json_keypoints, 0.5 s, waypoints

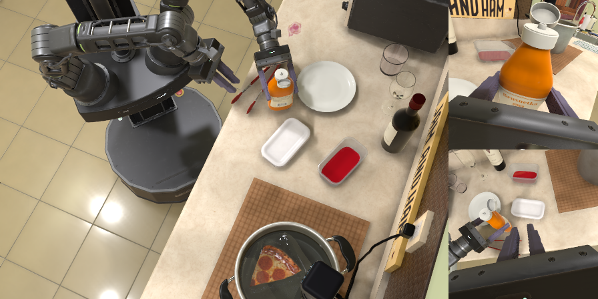R 433 246 306, 33 42 -85, 71 -70 -7, 18. L 427 408 113, 92 -18 -34, -19 -98 -1, 79. Camera 1089 29 1491, -38 9 -92, 42 91 -8
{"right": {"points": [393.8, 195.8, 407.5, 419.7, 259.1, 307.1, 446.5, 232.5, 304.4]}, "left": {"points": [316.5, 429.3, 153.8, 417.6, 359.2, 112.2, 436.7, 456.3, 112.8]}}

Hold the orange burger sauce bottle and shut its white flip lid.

{"right": {"points": [373.8, 297.1, 407.3, 403.3, 369.7, 315.4, 425.7, 354.8, 314.8]}, "left": {"points": [316.5, 429.4, 154.5, 418.4, 363.2, 113.2, 436.0, 452.3, 113.6]}}
